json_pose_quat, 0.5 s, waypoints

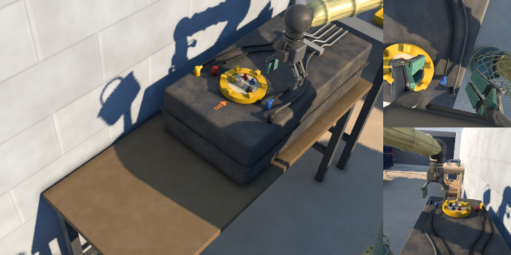R 588 -391 312, 0 0 -100, -89 46 0, 98. Base. Camera 503 867 1349, 20 -65 -73, -94 -35 5
{"arm": {"position": [0.588, -0.391, 0.312], "rotation": [0.001, 0.521, -0.854, -0.002], "gripper": 0.098}, "base": [0.000, 0.000, 0.000]}

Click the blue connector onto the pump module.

{"arm": {"position": [0.595, -0.377, 0.318], "rotation": [-0.049, 0.700, -0.713, 0.001], "gripper": 0.077}}
